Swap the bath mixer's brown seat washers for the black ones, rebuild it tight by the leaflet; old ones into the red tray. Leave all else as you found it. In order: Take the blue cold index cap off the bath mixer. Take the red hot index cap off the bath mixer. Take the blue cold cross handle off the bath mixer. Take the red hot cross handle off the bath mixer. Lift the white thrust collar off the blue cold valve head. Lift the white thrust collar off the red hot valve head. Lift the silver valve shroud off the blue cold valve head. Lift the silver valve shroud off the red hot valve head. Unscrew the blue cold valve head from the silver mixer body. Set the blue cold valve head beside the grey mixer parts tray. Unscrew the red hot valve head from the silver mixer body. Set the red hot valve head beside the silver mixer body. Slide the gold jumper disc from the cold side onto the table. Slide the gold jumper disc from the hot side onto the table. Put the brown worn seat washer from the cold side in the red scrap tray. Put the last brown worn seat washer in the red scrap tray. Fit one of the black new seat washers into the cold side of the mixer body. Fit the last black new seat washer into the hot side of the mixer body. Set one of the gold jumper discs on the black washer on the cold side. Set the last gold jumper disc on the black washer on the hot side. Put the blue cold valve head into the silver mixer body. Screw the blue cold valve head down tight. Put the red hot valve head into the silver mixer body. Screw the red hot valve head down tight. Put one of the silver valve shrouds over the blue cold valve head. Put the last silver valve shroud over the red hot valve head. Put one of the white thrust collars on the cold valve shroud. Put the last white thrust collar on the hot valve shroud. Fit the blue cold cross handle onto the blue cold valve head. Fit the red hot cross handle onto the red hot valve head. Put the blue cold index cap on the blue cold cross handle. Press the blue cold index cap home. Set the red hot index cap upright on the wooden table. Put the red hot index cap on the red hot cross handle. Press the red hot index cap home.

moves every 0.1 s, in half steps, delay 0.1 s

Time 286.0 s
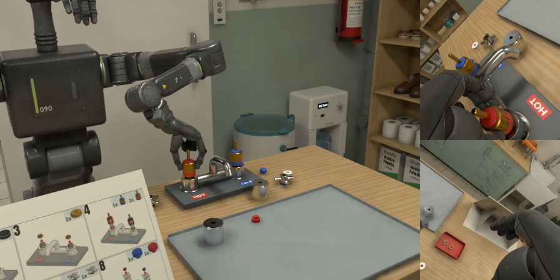C520 R429516499500600500546500411096t515488623i521606624m504606625r487607622l472604602e350507509 L481615518500600500404500474028t515475625i524431625m506432626r490459566l479461559e496553577

L496498502500614500500t501480494i498512497m500511496r500500497l501499497e533498596
L497496501500618500500t501479493i498513497m500512496r500500497l501499497
L494496501500618500500t501476491i497515496m500513495r500500497
L494498501500612500500t502473490i497517495m500515494r500500497l500500498
Re503500502 L494498501499606502500r500500497l500500498e509516592
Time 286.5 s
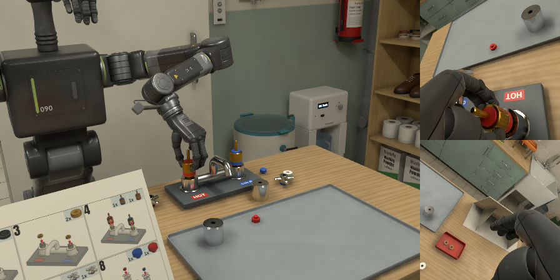C520 R429515500500600500546500411096t515488623i521606624m504606625r487607622l472604602e350507509 L481615519500600501424500565026t516473624i524431626m506433625r490460561l479460554e503554601

L494498501499598502500i498517495l500500498
L493498503501588503500t501473490r500499498l500499498
L492498502501582503500
L492498502501578503500
L493496503499578502500t504473490i498516495r499499499l500499499
